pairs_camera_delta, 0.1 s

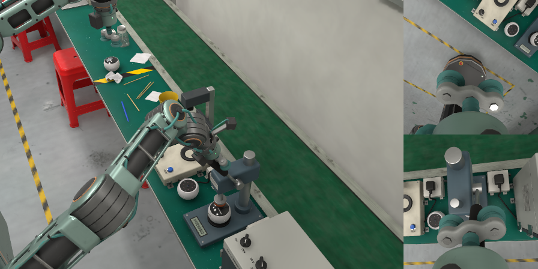R 52 70 1139, 40 43 81, 59 55 -59, 40. L -260 -267 1179, 0 73 69, 73 47 -50, 40. Camera 1192, 1 -73 -69

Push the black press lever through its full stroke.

R: position x=+37 y=-29 z=-1 rotation rx=+5.5 ry=+5.2 rz=-5.4 | L: position x=+0 y=+0 z=+0
